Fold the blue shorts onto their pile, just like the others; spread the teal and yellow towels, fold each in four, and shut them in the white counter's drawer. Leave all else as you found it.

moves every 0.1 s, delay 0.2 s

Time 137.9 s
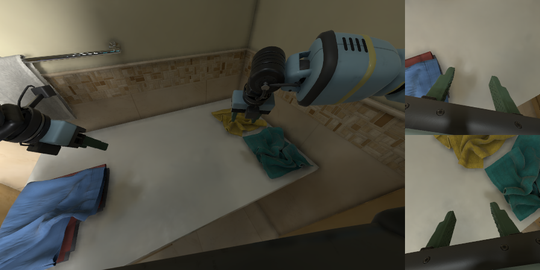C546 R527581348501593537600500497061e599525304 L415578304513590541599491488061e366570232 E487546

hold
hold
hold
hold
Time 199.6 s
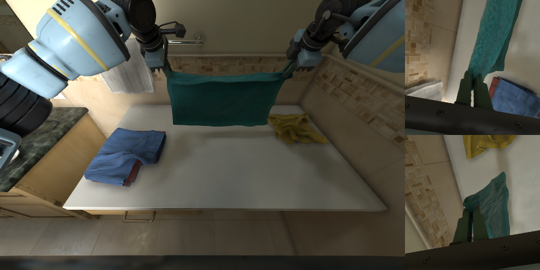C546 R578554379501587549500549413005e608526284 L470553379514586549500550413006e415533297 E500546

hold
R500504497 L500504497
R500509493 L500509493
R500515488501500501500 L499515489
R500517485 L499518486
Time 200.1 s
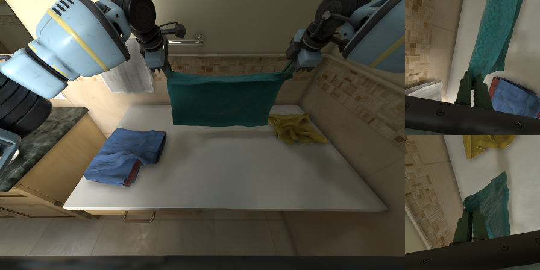C546 R577555378501587549500549413005e610527283 L470555378514586549500550413006e413534297 E500546

R500519483 L500521484
R500520483 L500520484
R500520483 L500520484
R500519484e513505489 L500519484e487508495
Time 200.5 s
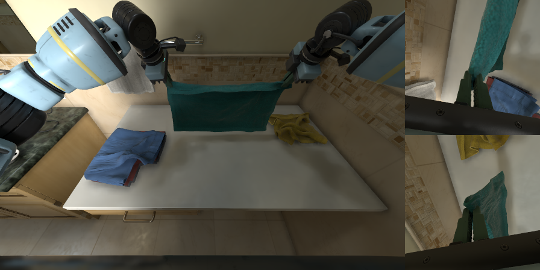C546 R577563371500587550500550413005e617531278 L469563371514586550500550413006e406540295 E500546

R500520483 L500520484e488507495
R500519483 L500519483
R500520483 L500520482
R500519483 L500520483
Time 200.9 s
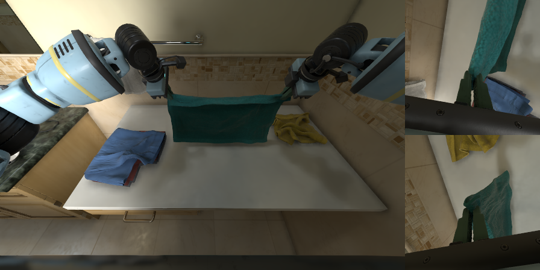C546 R577572364500587550500550413005e623534274 L469572364514586550500550414006e401544293 E500546

R500519483499500500500 L500519483499500500500
R500519482 L500519482498500500500
R500519481498500500500 L500519481498500500500
R501519481 L500518482498500500500
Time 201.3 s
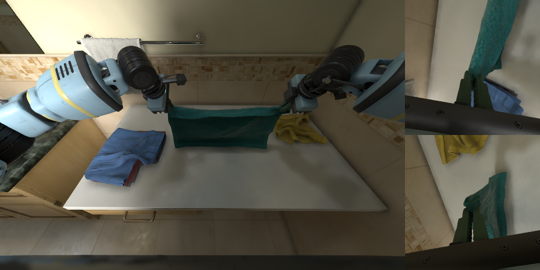C546 R577580356500587549500549413005e627537269 L469580356514586549500549413006e397549291 E500546

R500518481498500500500 L500518482498500500500
R500518481498500500500 L500519481498500500500
R500519481 L500519481498500500500
R500518482498500500500 L500518481498500500500
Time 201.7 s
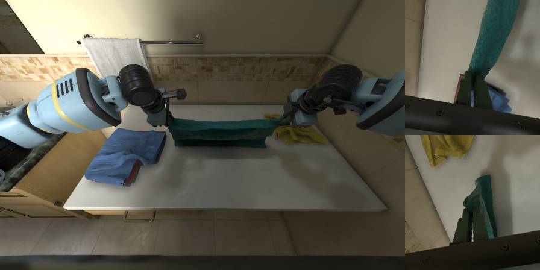C546 R577589348500588547500547412005e630541265 L469588348514587546500547412006e393553288 E500546

R500518482 L500518481498500500500
R499519481498500500500 L500518481e495505496
R500518481e506503491 L500518482498500500500
R500518481498500501500 L500519482
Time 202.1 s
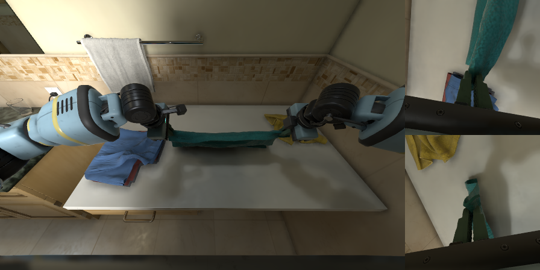C546 R577597340500589545500545411005e633544261 L469597340514589544500544410006e391557286 E500546

R500518482498500500500 L500519481498500500500
R500520482497500500500 L500519481497500500500
R500520481495500500500 L500520481495500500500
R500520479494500500500 L500520480494500500500
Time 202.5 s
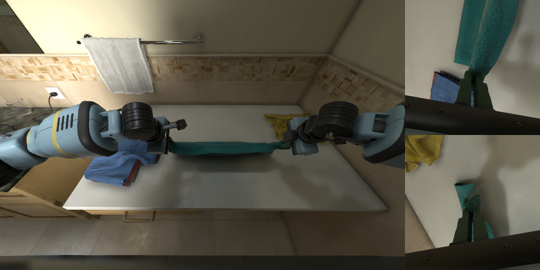C546 R577605331500591542500542409005e635545258 L469605331514590541500542409006e389560284 E500546

R500520478493500500500 L500520479493500500500
R500521478493500500500 L500520478493500500500
R500521479493500500500 L500521479494500500500
R500520481493500500500 L500521481494500500500
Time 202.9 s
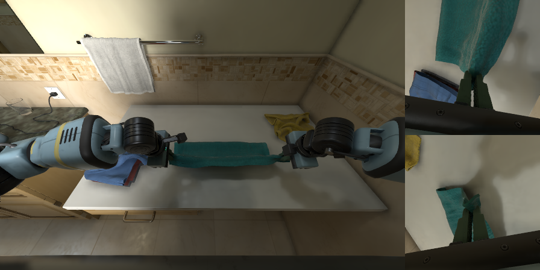C546 R577614322500594534499534406005e636548256 L469613322514593533500533406006e388565282 E500546

R500520483493500500500 L500521483493500500500
R500520485493500500500e498502503 L500520485493500500500
R499520488491500500500 L500520488491500500500e503505500
R499519492488500500500 L501520491488500500500
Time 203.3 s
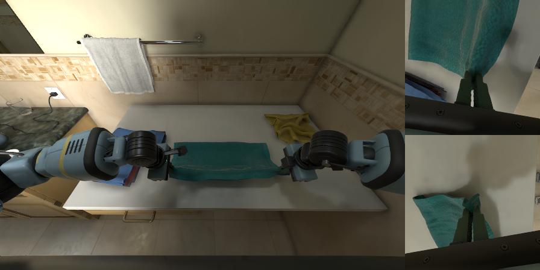C546 R577623314500597524500524403005e636550256 L469623314514596524500524403006e387569281 E500546

R499520497487500500500 L501520497487500500500
R499520501488500500500 L501521501488500500500
R499517505491500500500 L501516505492501500500
R499512507494500500500 L500512507495500500500
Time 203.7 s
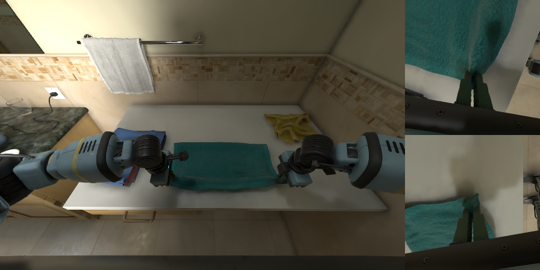C546 R576631311500600507499507400005e632552262 L470631311514599507500507400006e390572282 E500546

R500506505 L500507505497500500500
R500502502
hold
hold
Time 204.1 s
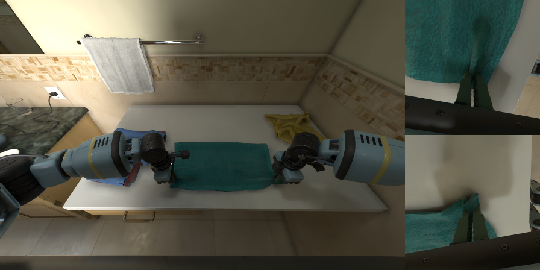C546 R576636313500600500499500400005e630554265 L470636313514599499500499400006e393573283 E500546

R500500499500500500519 L499500499500500500518
R500500497 L500500498
R500500495 L500499497
R500499495500500500522 L500499496500500500522
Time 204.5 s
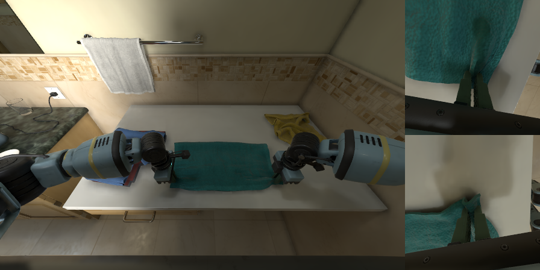C546 R576636313500600500499500400022e630554265 L470636313514599499500500400019e392573282 E500546

R500498495 L500498496
R500498495 L500498496
R500497495 L500497497
R500497495 L500497497
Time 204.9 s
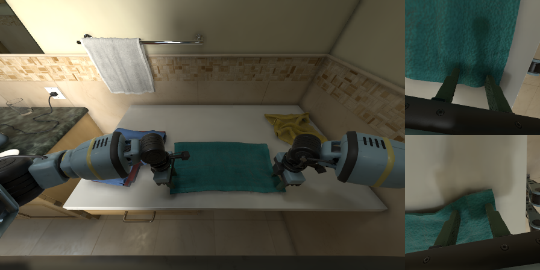C546 R576635311500600500500500400046e631554263 L470635311514599499500500400046e392573282 E500546

R500497496 L500497497
R500498498 L500497498
hold
R500499500
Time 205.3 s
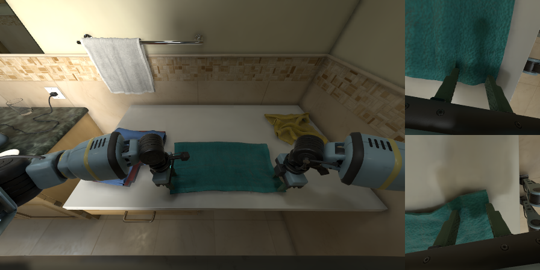C546 R576634309500600500499500400046e632553262 L470634310514599500500500400046e391573282 E500546

hold
hold
R500492501 L501492500
R500484502499500500496 L501484502500500500496
